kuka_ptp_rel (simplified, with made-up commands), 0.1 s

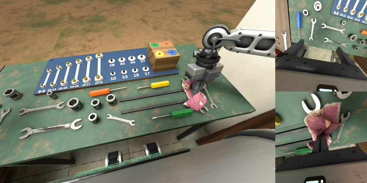R joints 86 73 -96 119 -83 94 -133, 303 -308 30, -31 0 -95, -2 -100 0, 3. L joints 113 85 -86 111 103 -115 29, 327 407 216, 0 0 -100, 0 -100 0, 110. Torso joints 325. Base. Head -12 55. Camera 110 -15 388, 56 -12 -82, -21 -98 0

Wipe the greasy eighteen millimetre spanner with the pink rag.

R: PTP_REL {A1 -0.15, A2 -1.82, A3 0.40, A4 -2.93, A5 0.23, A6 0.29, A7 -1.09}
R: GRIP(5.7)
L: PTP_REL {A1 0.02, A2 0.02, A3 0.02, A4 0.05, A5 0.02, A6 -0.02, A7 0.03}
